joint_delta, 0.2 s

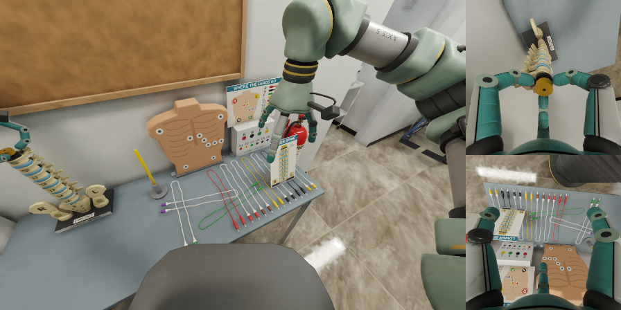R joints 109 32 -78 105 -118 135 118, 432 -133 1180, 0 0 -100, 0 100 0, 142, tips 0 -82 147, 71 41 147, -71 41 147. L joints 114 71 -95 62 -146 141 150, 437 621 1130, 0 -1 -100, -83 -56 0, 33, tips 0 25 132, 21 -13 132, -21 -12 133. Torso joints 392. Base. Camera 108 1 1431, 72 -1 -69, -2 -100 0

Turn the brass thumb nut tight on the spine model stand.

Rt500500500i500500500 L503501496502502500484492t500495500i497502500m505502500 B500500500
